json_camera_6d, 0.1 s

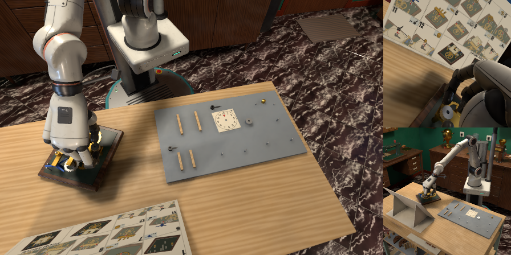R -291 65 632, -5 49 87, -4 87 -49, 13, tips 17 41 155, 34 89 156, 9 63 102, -14 59 90, -31 58 82. Base. Camera 661, 5 -49 -87
{"arm": {"position": [-0.291, 0.065, 0.632], "rotation": [0.998, 0.059, 0.023, -0.040, 0.870, -0.491], "gripper": 0.013, "thumb": [0.017, 0.041, 0.155], "index": [0.034, 0.089, 0.156], "middle": [0.009, 0.063, 0.102], "ring": [-0.014, 0.059, 0.090], "little": [-0.031, 0.058, 0.082]}, "base": [0.000, 0.000, 0.000]}

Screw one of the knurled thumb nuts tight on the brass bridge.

{"arm": {"position": [-0.291, 0.065, 0.632], "rotation": [0.998, 0.059, 0.023, -0.040, 0.870, -0.491], "gripper": 0.004, "thumb": [0.009, 0.048, 0.154], "index": [0.041, 0.082, 0.156], "middle": [0.009, 0.063, 0.102], "ring": [-0.014, 0.058, 0.090], "little": [-0.030, 0.058, 0.081]}, "base": [0.000, 0.000, 0.000]}
